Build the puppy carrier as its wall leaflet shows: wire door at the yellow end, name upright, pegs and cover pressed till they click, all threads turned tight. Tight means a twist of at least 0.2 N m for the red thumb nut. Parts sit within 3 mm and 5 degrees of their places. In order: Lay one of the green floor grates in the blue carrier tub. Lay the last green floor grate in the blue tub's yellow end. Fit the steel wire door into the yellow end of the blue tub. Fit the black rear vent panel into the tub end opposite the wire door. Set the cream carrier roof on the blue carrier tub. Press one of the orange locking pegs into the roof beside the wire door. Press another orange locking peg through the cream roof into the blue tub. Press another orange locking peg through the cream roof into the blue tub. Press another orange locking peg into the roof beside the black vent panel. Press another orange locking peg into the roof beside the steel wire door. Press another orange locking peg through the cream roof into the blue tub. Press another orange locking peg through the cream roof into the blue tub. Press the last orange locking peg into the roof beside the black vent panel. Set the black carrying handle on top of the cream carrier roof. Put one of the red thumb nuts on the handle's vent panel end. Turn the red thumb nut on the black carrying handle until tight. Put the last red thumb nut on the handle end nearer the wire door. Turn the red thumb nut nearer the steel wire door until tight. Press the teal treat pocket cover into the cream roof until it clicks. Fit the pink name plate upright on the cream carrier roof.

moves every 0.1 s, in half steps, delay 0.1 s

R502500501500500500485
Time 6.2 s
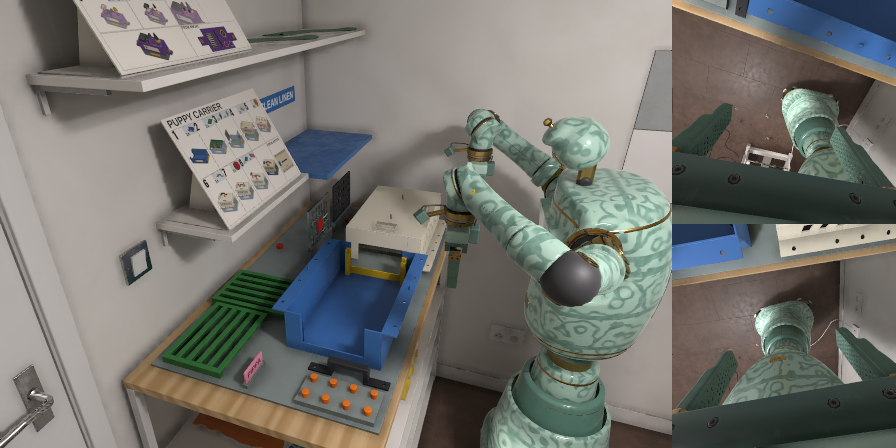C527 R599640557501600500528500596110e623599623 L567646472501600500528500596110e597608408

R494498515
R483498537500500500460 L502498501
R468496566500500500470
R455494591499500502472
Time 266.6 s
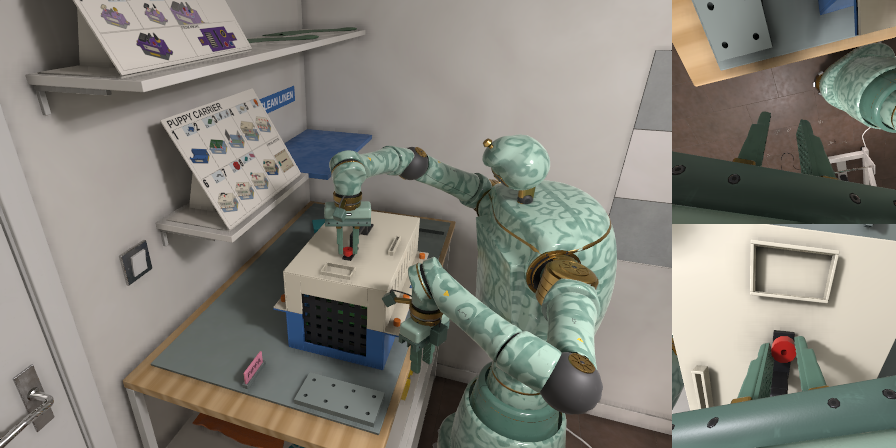C527 R505648499500600500403500524025e552608553 L545681435500600499574501567031e591639381

R502498501500608500500
R502498501500568500500
R502498501498524499500
hold
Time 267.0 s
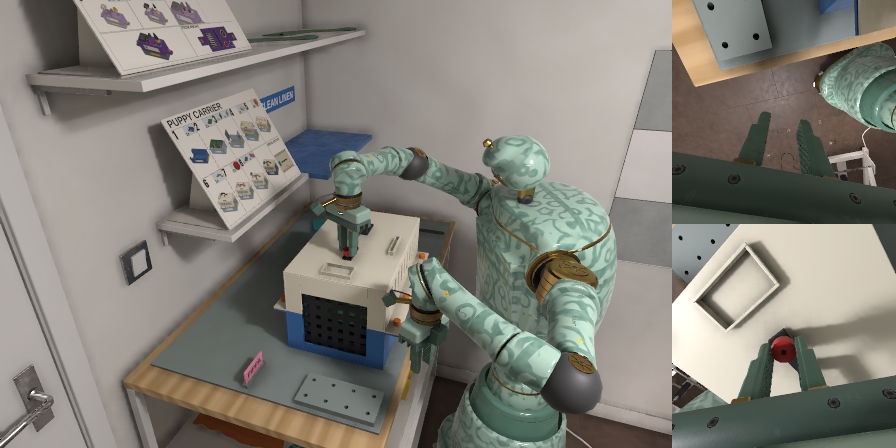C527 R505648499500600500436500576025e552608554 L545681435500600499574501567031e591639381

hold
R502500501500452500510
R502500501500402500508
R502500501500384500500
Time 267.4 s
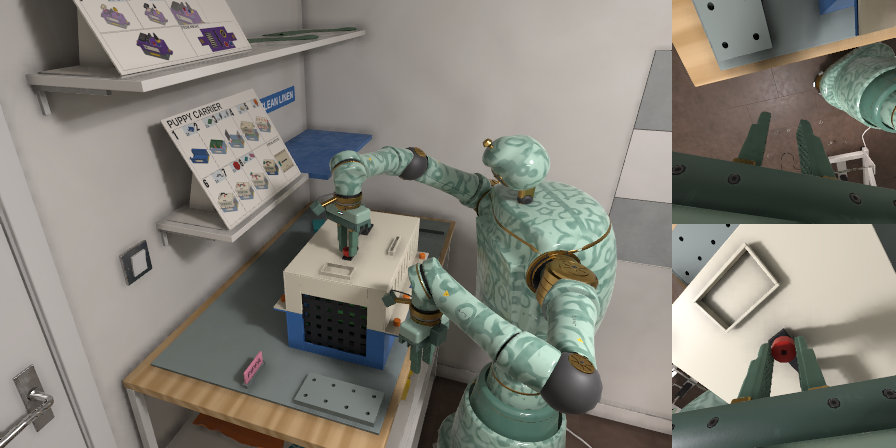C527 R506649499500600500419500558034e552608553 L545681435500600499574501567031e591639381

R500498500500386500500
R500498500500386500500
R502500501499384502500
R501500502499382502500
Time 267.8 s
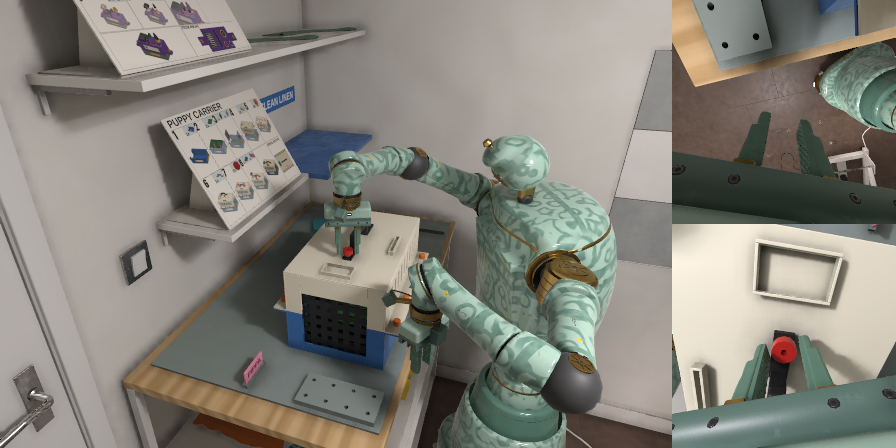C527 R505648499500600500403500476033e552607553 L545681435500600499574501567031e591639381

R501498502499382502500
R500498500499386502500
R500498500501386502500
R500498500501384502500
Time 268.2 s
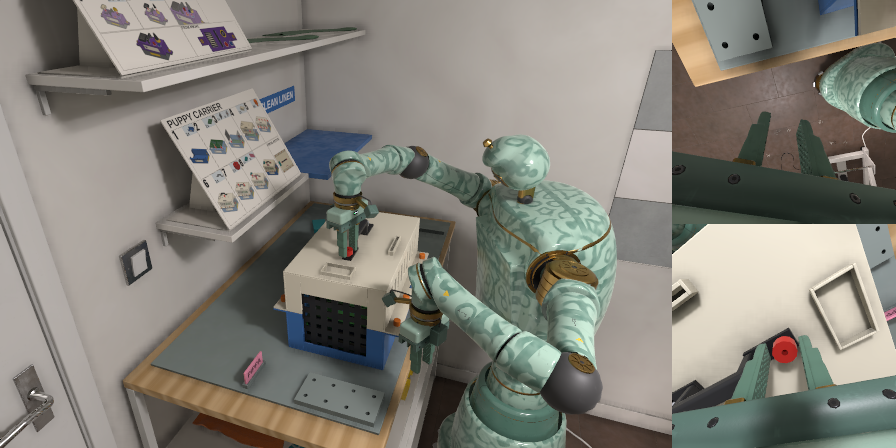C527 R505649499500600500456500410033e552607553 L545681435500600499574501567031e591639381

R502498501500384500500
R502500501500386500500
R502500501499386502500
R500498500499384502500
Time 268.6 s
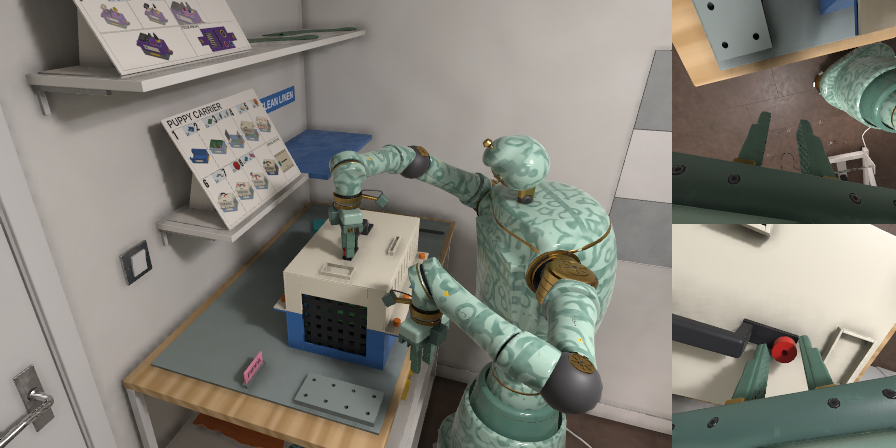C527 R505649499500600500540501409033e553606553 L545681435500600499574501567031e591639381

R500498500500384500500
R502500501500384500500
R502500501500386500500
R502498501499384502500
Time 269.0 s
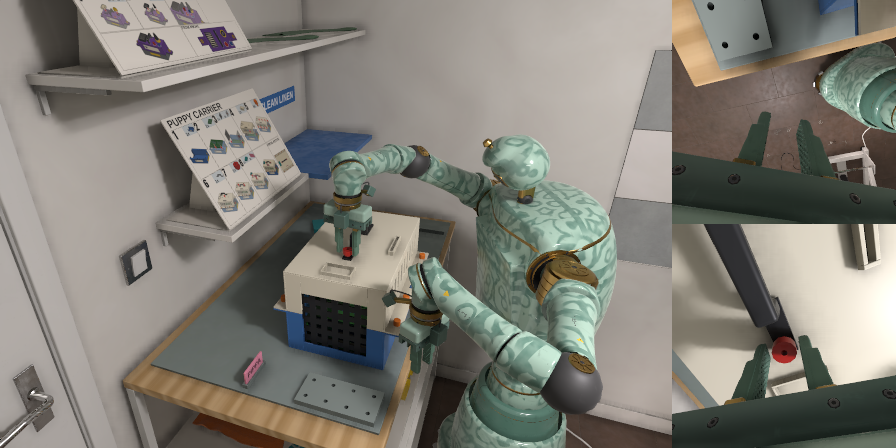C527 R505649499500600500596500472033e553606553 L545681435500600499574501567031e591639381

R500498500499384502500
R500498500500384500500
R502500501500384500500
R502500501500384500500
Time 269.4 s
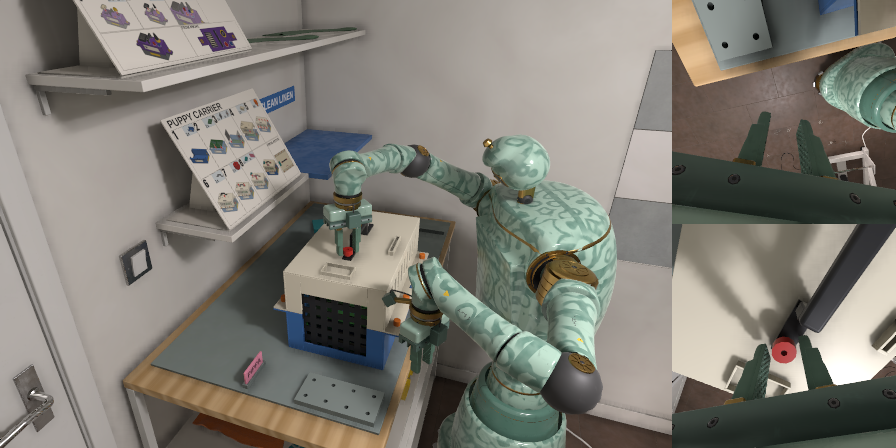C527 R505648499500600500583500556033e553606553 L545681435500600499574501567031e591639381

R502498501500394500487
R502498501500432500500
hold
hold
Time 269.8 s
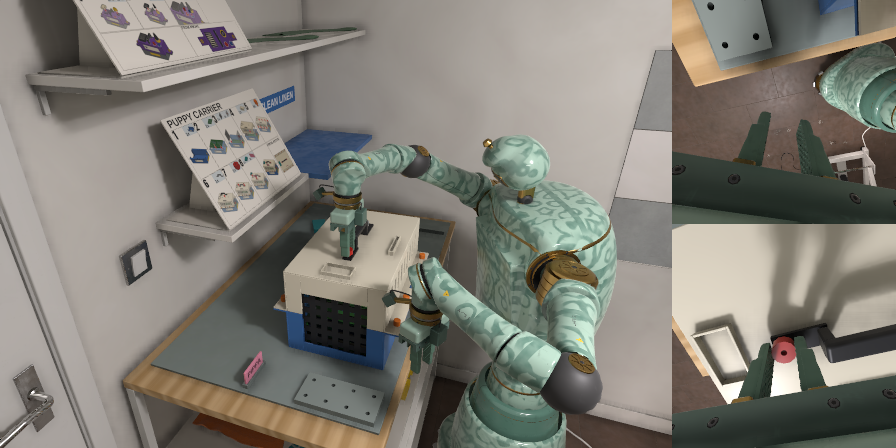C527 R505648499500600500534500594024e553606553 L545681435500600499574501567031e591639381

R502498501500508500495
R502500501500548500500
R502500501500592500500
R502500501500612500500
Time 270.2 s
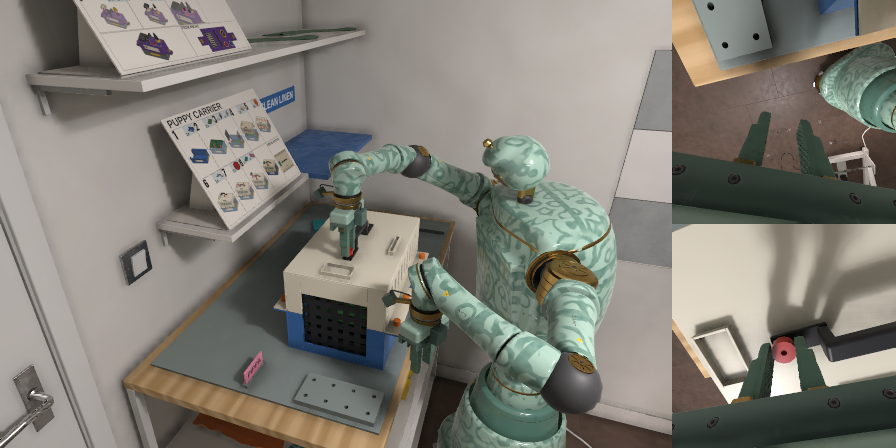C527 R505648499500600500557500582024e553606553 L545681435500600499574501567031e591639381

R502500501500614500500
R502500501501616498500
R502500501501616498500
R502500501500616500500
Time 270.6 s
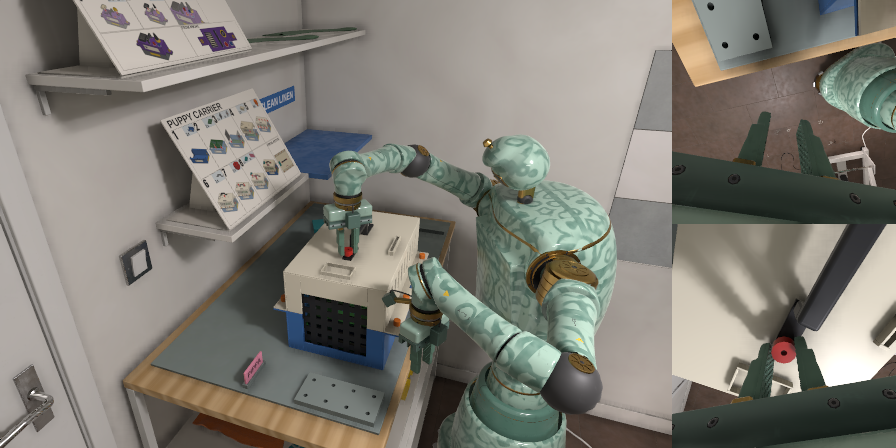C527 R505649499500600500599500510024e553606553 L545681435500600499574501567031e591639381

R500498500500616500500
R500498500501616498500
R502498501500616500500
R502498501500616500500
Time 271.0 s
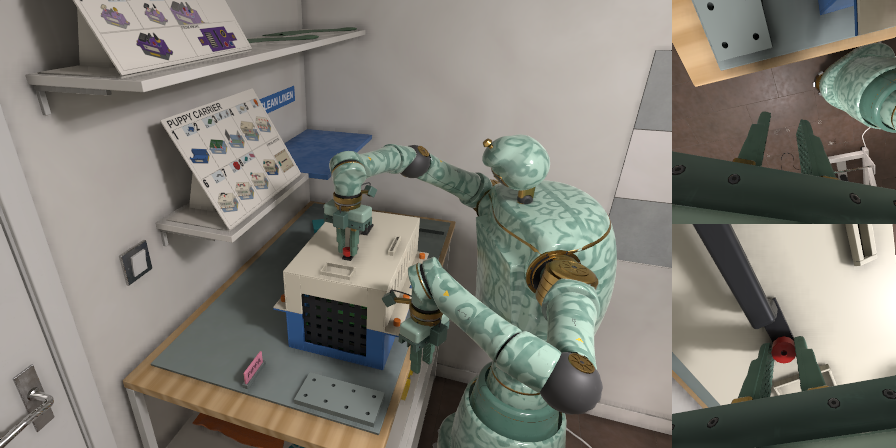C527 R505649499500600500572500431024e553606553 L545681435500600499574501567031e591639381

R502498501500616500500
R502500501500616500500
R502500501500614500500
R502498501501616498500
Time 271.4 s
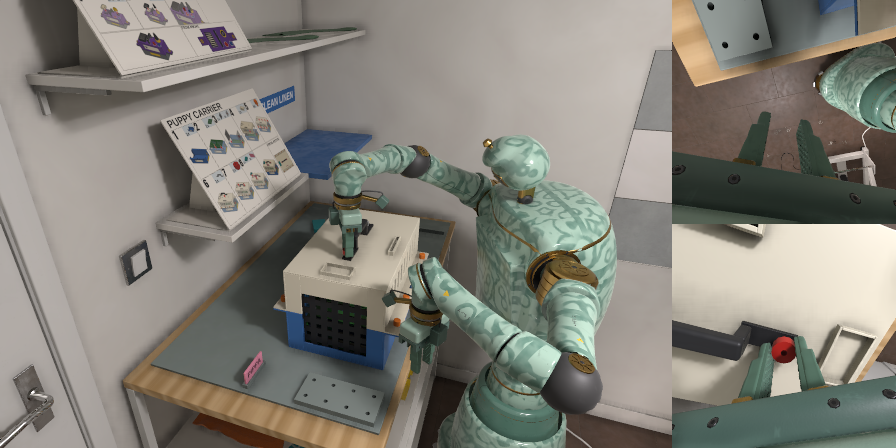C527 R505649499499600501493501400024e553606553 L545681435500600499574501567031e591639381

R502498501499618498500e496508501
R502498501500616500500
R502498501500614500500
R502500501501616498500
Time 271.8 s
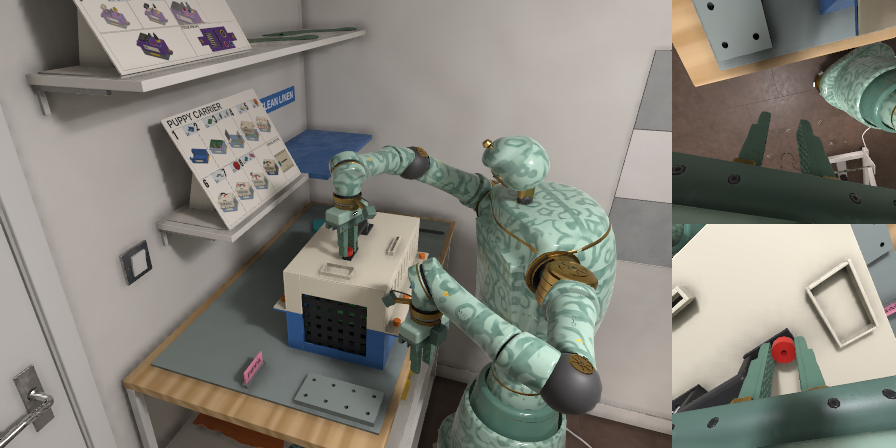C527 R505649499500600500419500441024e552607553 L545681435500600499574501567031e590639381

R502500501501616498500
R502498501501614498500
R502498501501614498500
R502498501501618498500
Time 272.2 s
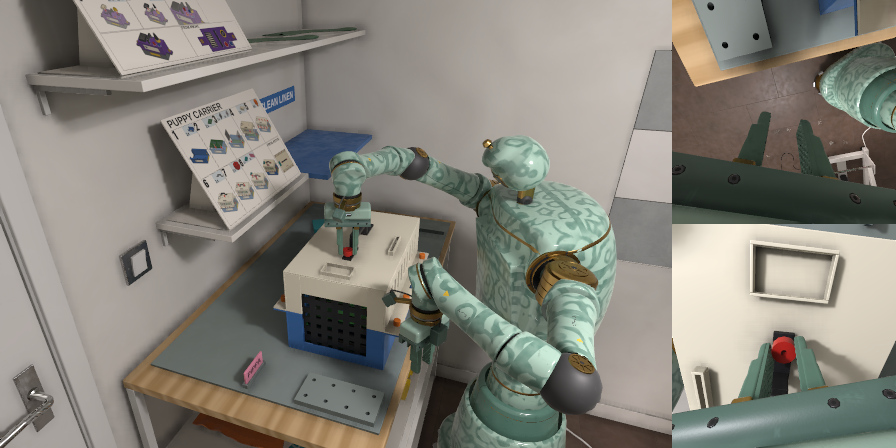C527 R505649499500600501403500524024e552607552 L545681435500600499574501567031e591639381

R502498501498608499500
R502498501498566499500
hold
R502498501500504500500
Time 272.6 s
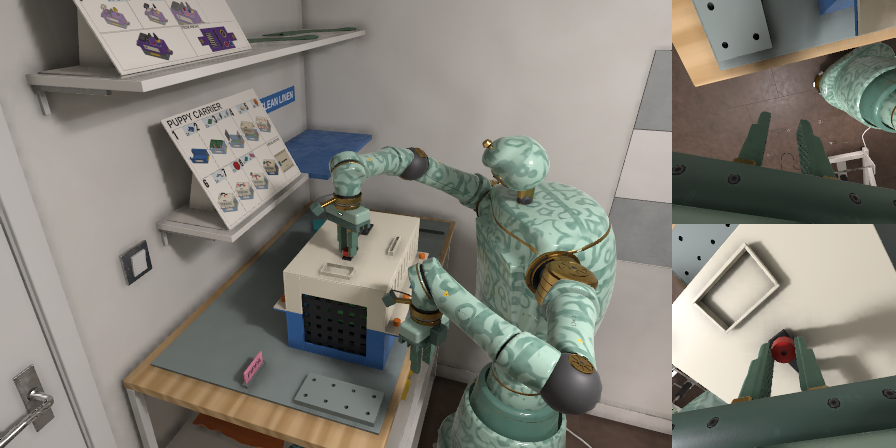C527 R505649499500600500435500576024e552608553 L545681435500600499574501567031e591639381

hold
hold
R504500501500452500510
R504500501500402500500
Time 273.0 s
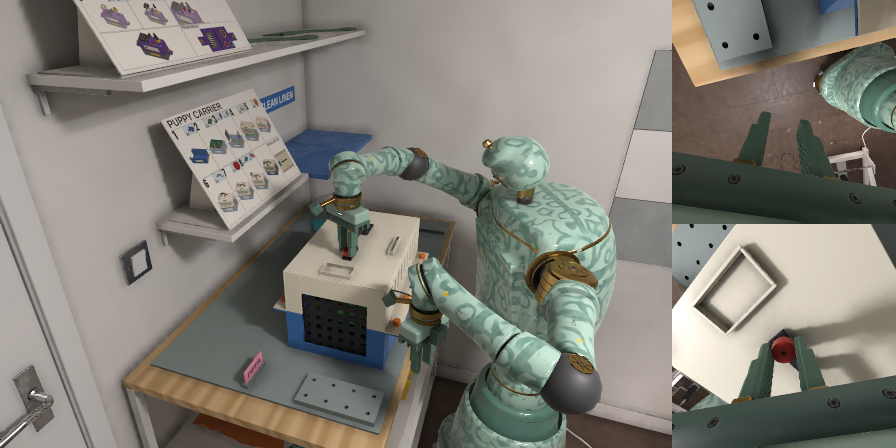C527 R505649499500600500432500574024e552608553 L545681435500600499574501567031e591639381

R502498501500386500500
R502498501499384502500
R502500501499386502500
R501498502499384502500
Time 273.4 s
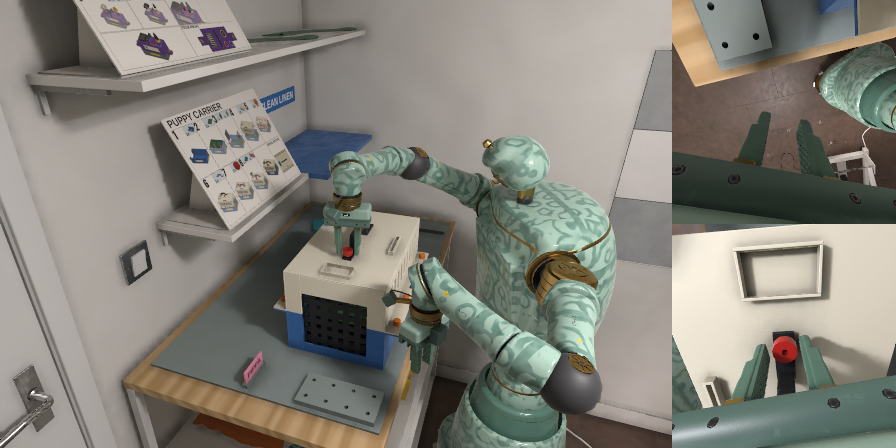C527 R506649499500600500400500497034e552607553 L545681435500600499574501567031e591639381

R499498502500384500500
R500498500500386500500
R501500498499386502500
R502500501499384502500
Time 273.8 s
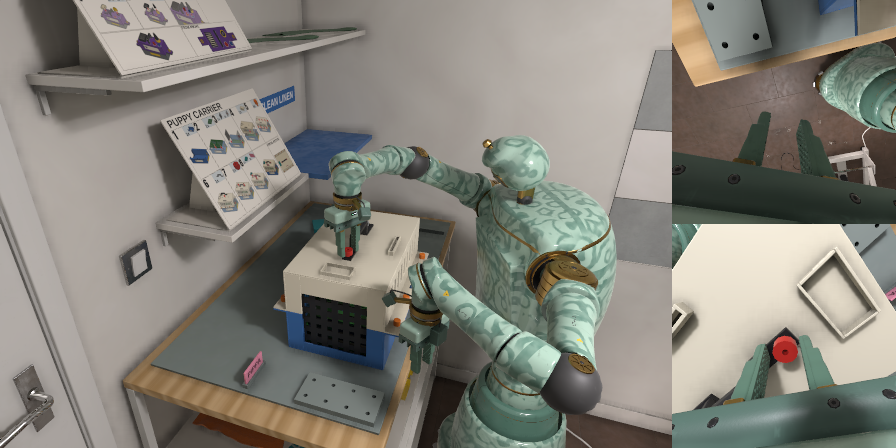C527 R506649499500600500438501422034e552607553 L545681435500600499574501567031e591639381

R501498502499384502500
R500498500499384502500
R500498500500386500500
R502500501500384500500
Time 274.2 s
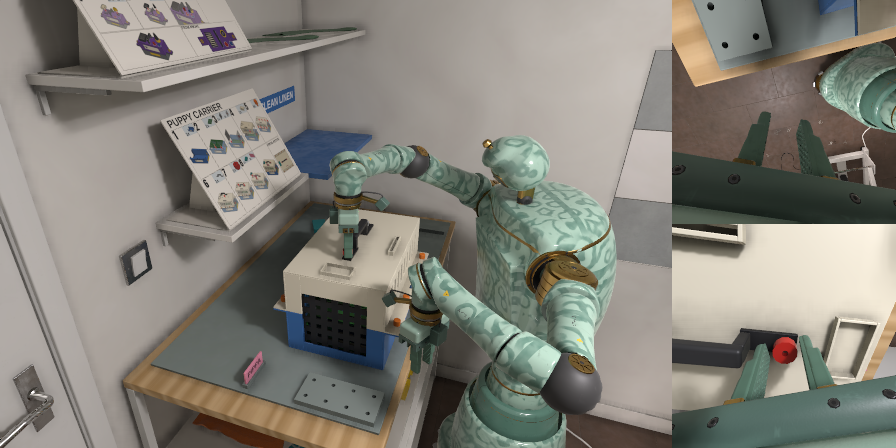C527 R506649499500600500520500402034e553606553 L545681435500600499574501567031e591639381

R502500501499386502500
R502498501499384502500
R500498500500384500500
R500498500500384500500
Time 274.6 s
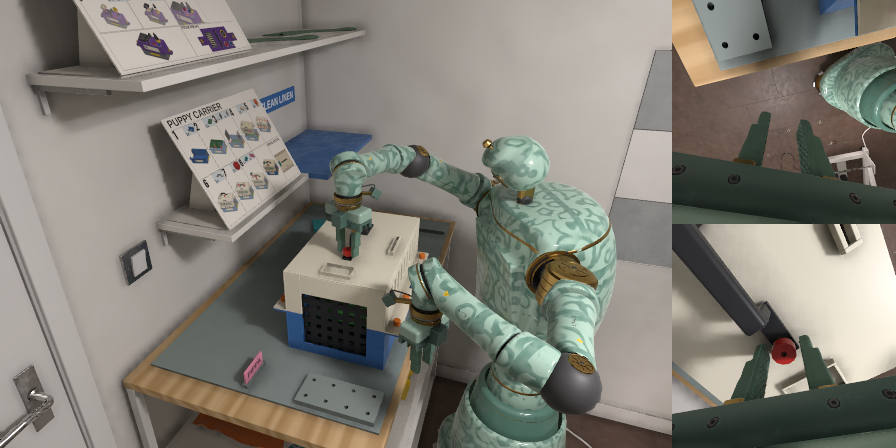C527 R506649499500600500588500452034e553606553 L545681435500600499574501567031e591639381

R500500500499384502500
R502500501499384502500
R502498501500384500500
R502498501500384500500
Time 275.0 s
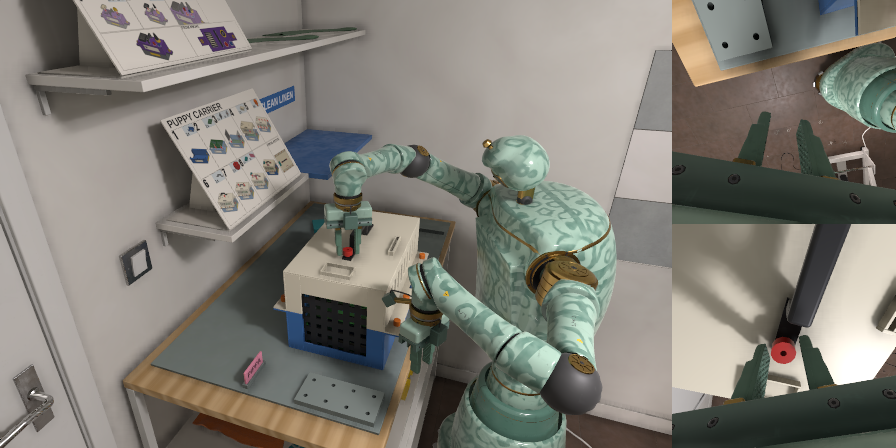C527 R506649499500600500593500537034e553606553 L545681435500600499574501567031e591639381

R502498501499384502500
R502498501499392502486
R502498501500434500500
R502500501
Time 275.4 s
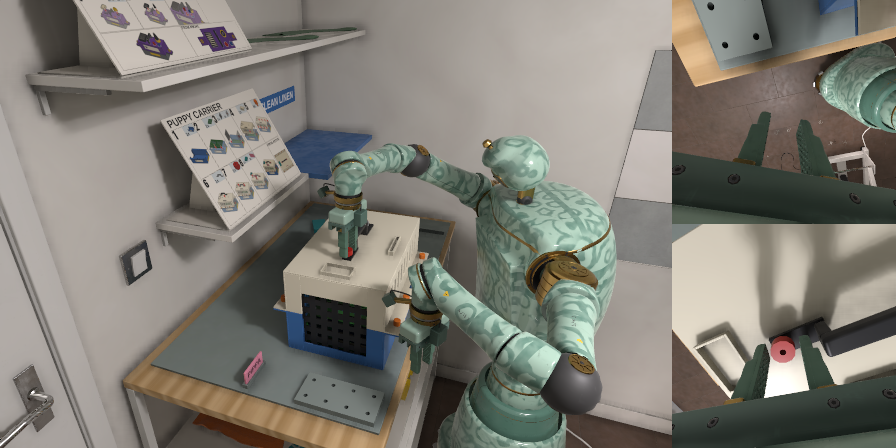C527 R506649499500600499538501592025e553606553 L545681435500600499574501567031e591639381

hold
R501500502500508500500
R501500502501548498495
R501500502501592498500
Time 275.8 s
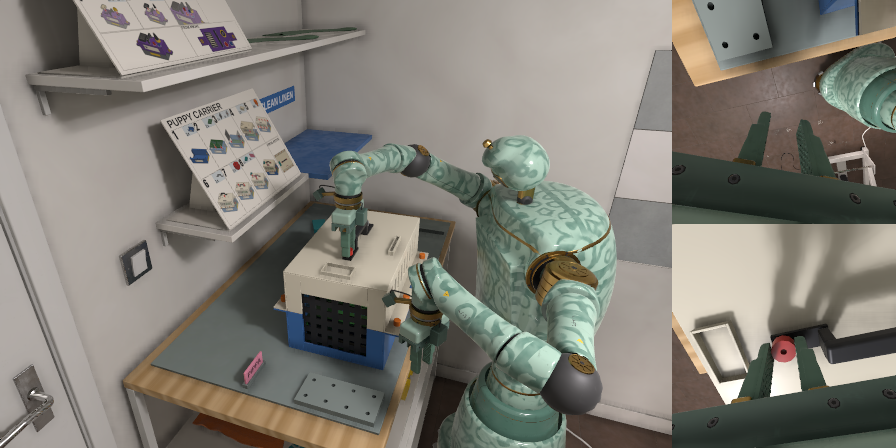C527 R506649499500600500540500592025e553606553 L545681435500600499574501567031e591639381

R501500502500614500500
R501500502500616500500
R501500502501616498500
R501500502501616498500
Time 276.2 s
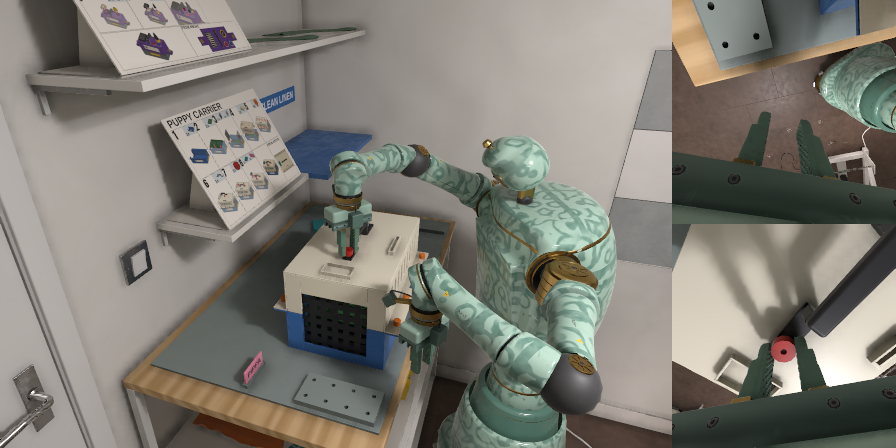C527 R506649499499600500595501532025e553606553 L545681435500600499574501567031e591639381

R501500502501616498500
R501500502501616498500
R503500503501618498500
R503500503501618498500
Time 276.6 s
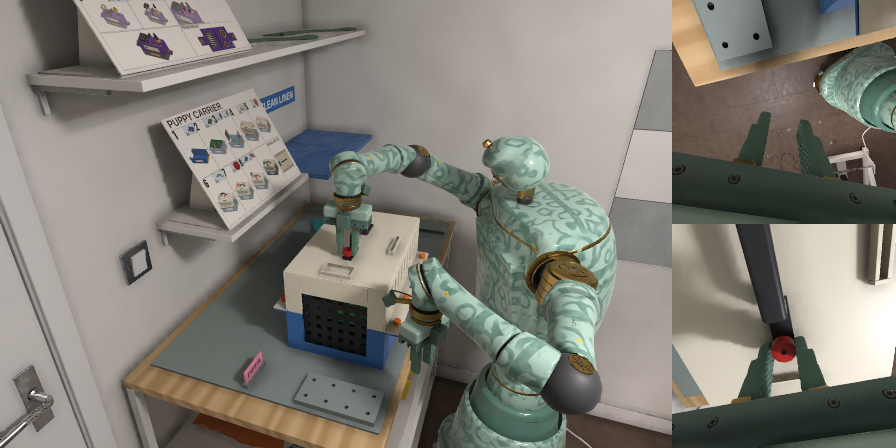C527 R505649499499600500586500448025e553606553 L545681435500600499574501567031e591639381

R503500503501618498500
R504500501501618498500
R504500501501616498500
R504500501501616498500
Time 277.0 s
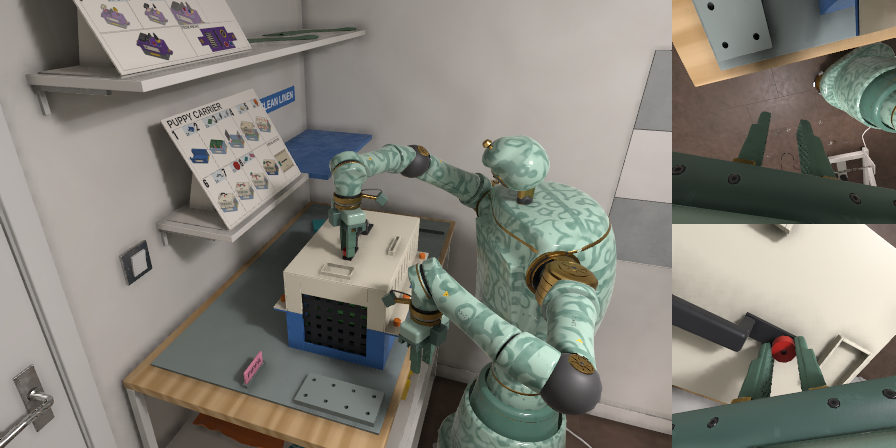C527 R505649499499600500515500401025e553606553 L545681435500600499574501567031e590639381

R504500501501616498500e496508501
R504500501501616498500
R504500501499618498500
R504500501499616498500
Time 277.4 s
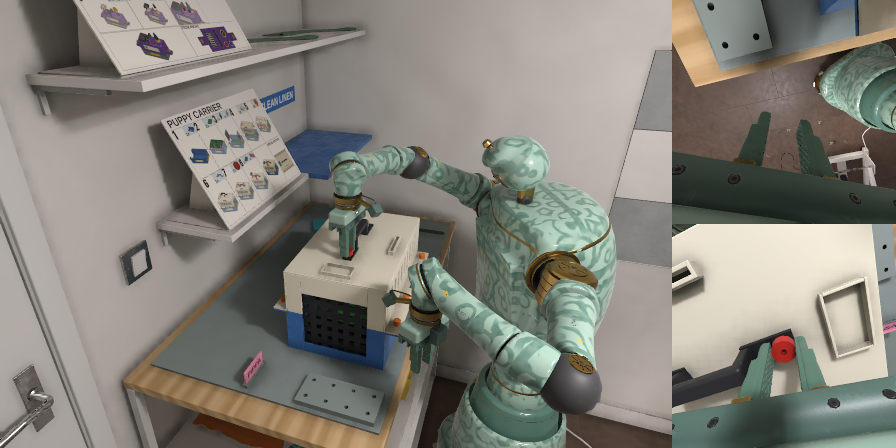C527 R505649499500600500434500425025e552607553 L545681435500600499574501567031e591639381

R502500501501616498500
R502500501501616498500
R502500501501616498500
R502500501501614498500
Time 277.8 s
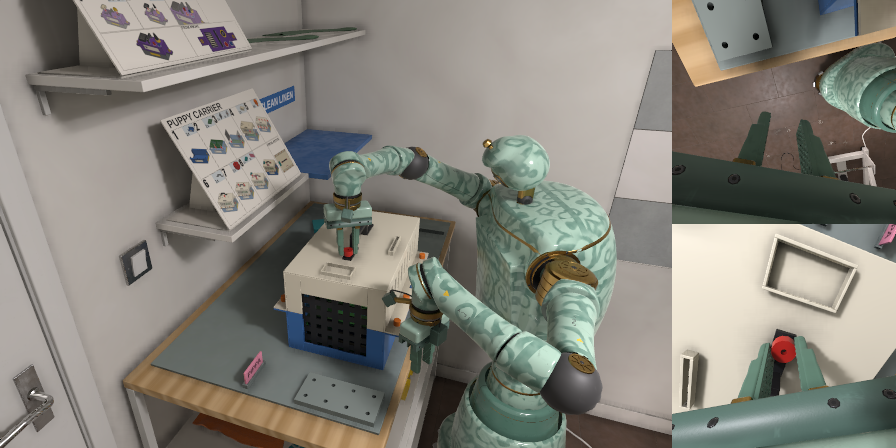C527 R505649499500600500400500502025e552607553 L545681435500600499574501567031e591639381

R502500501501616498500
R502500501501610498500
R502500501501568498500
R502500501498524499500
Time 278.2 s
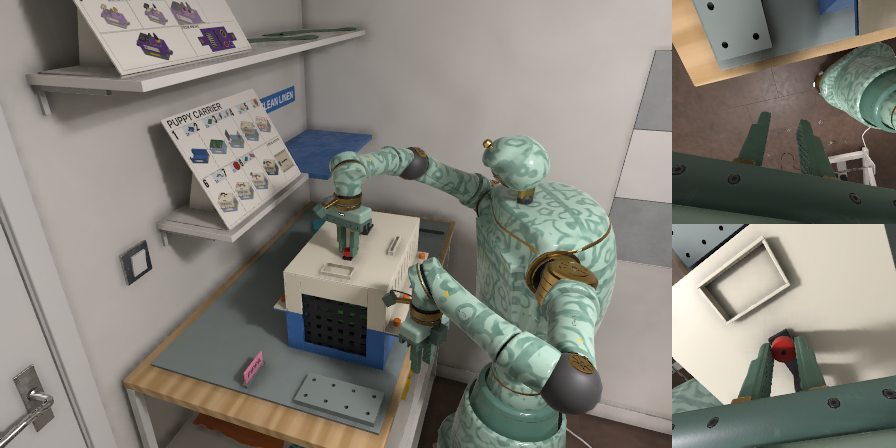C527 R506649499500600500433500574025e552608553 L545681435500600499574501567031e591639381

hold
hold
R500500500500450500510
R501500498502402501509
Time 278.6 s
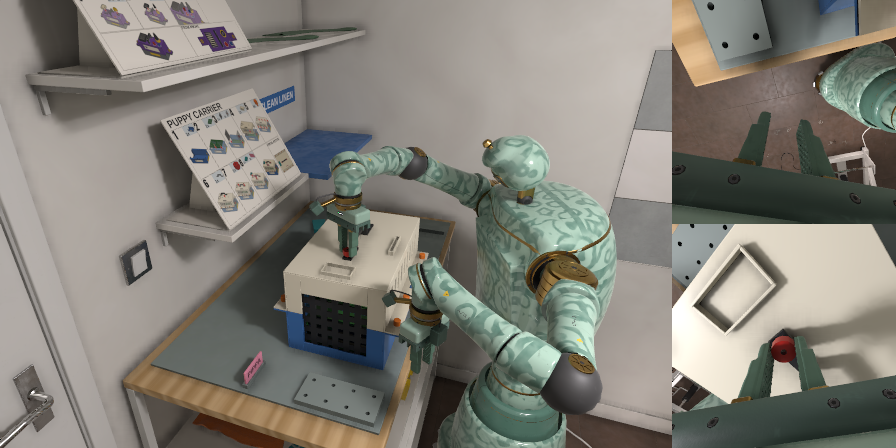C527 R506649499500600500433500574029e552608554 L545681435500600499574501567031e591639381

R501498498502386501500
R500498500500386500500
R499498502500384500500
R501498502499386502500
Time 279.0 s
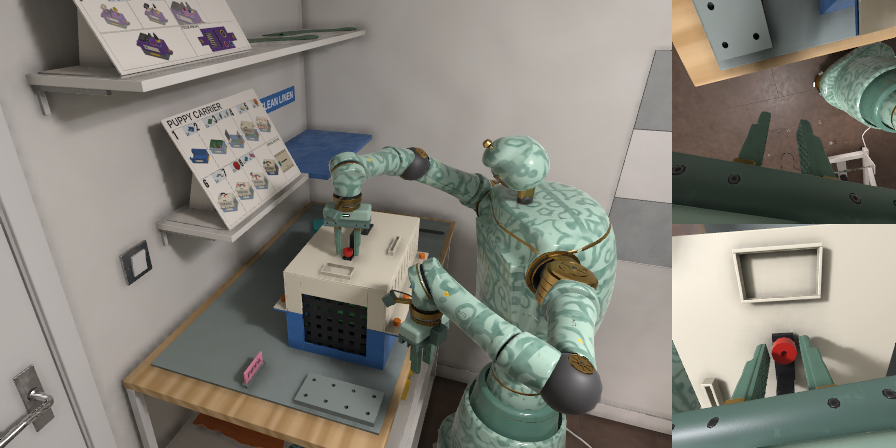C527 R505649499500600501400500498034e552607552 L545681435500600499574501567031e591639381

R502498501499384502500
R500498500499384502500
R501498498499384502500
R502500501500384500500
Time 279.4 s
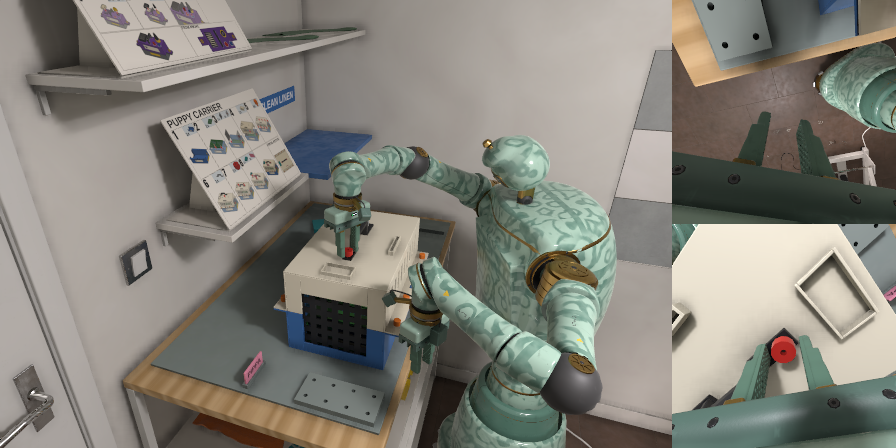C527 R505649499500600500438500422034e552607553 L545681435500600499574501567031e591639381

R502500501500386500500
R500498500499386502500
R500498500499384502500
R502500501499384502500
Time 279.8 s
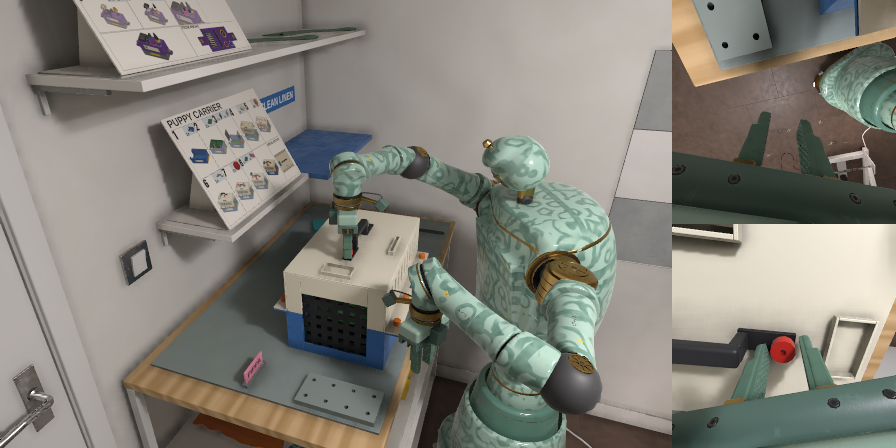C527 R505649499500600500520500402034e553606553 L545681435500600499574501567031e591639381

R502500501499386502500
R502498501500386500500
R502498501500384500500
R500498500499382502500
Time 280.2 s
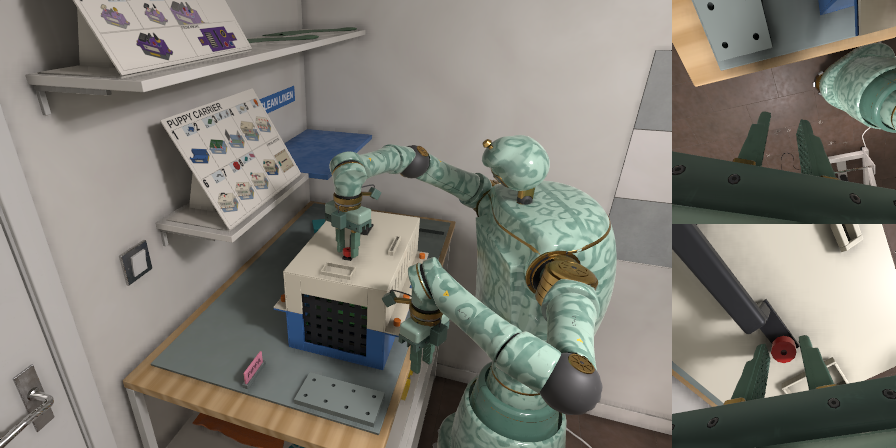C527 R506649499500600500588500452034e553606553 L545681435500600499574501567031e591639381

R499498502499386502500
R502500501500386500500
R502500501500384500500
R502500501500384500500
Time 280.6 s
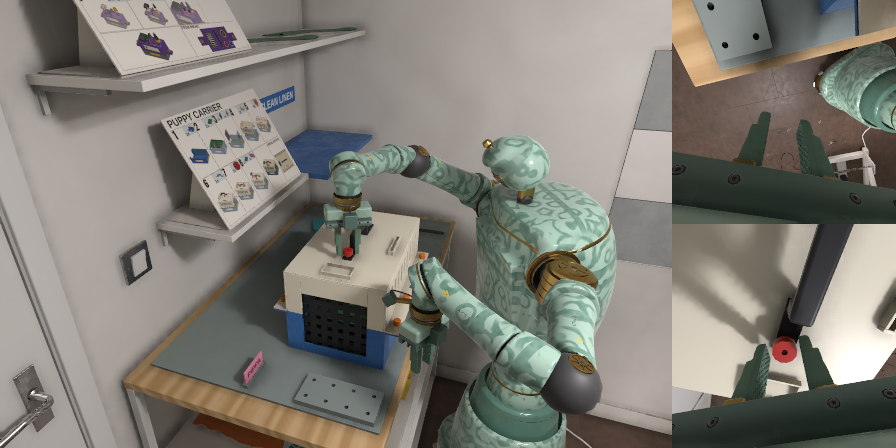C527 R505649499500600500593500537034e553606553 L545681435500600499574501567031e591639381

R502498501499386502500
R502498501499392502486
R500498500500432500500
hold
